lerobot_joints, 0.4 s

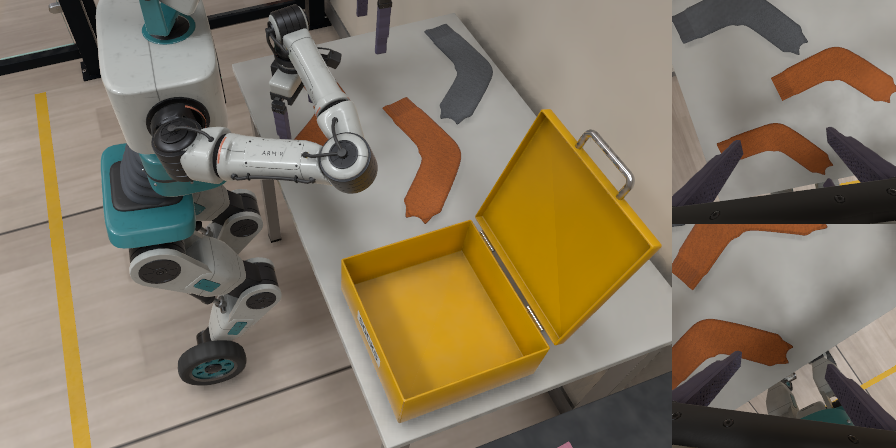R joints 99 33 -71 129 -72 100 -41, 297 -90 153, 5 6 -100, -63 -77 -8, 128. L joints 126 9 -106 64 -54 97 -127, 496 45 254, 0 0 -100, 0 -100 0, 128. Torso joints 263. Base. Camera 110 -1053 1107, 16 57 -81, 96 -27 0
{"right_j1.pos": 99.0, "right_j2.pos": 33.1, "right_j3.pos": -71.1, "right_j4.pos": 129.3, "right_j5.pos": -72.2, "right_j6.pos": 100.3, "right_j7.pos": -41.2, "right_grip.pos": 100, "left_j1.pos": 125.7, "left_j2.pos": 9.0, "left_j3.pos": -105.9, "left_j4.pos": 64.4, "left_j5.pos": -54.3, "left_j6.pos": 97.3, "left_j7.pos": -127.3, "left_grip.pos": 100, "t1.pos": 262.5, "forward.pos": 0.0, "left.pos": 0.0, "turn_left.pos": 0.0}

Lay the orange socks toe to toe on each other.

{"right_j1.pos": 98.5, "right_j2.pos": 32.4, "right_j3.pos": -71.8, "right_j4.pos": 129.7, "right_j5.pos": -73.2, "right_j6.pos": 99.8, "right_j7.pos": -40.0, "right_grip.pos": 69, "left_j1.pos": 125.6, "left_j2.pos": 13.4, "left_j3.pos": -106.1, "left_j4.pos": 70.6, "left_j5.pos": -54.8, "left_j6.pos": 95.2, "left_j7.pos": -125.5, "left_grip.pos": 69, "t1.pos": 262.4, "forward.pos": 0.3, "left.pos": 0.0, "turn_left.pos": 0.0}
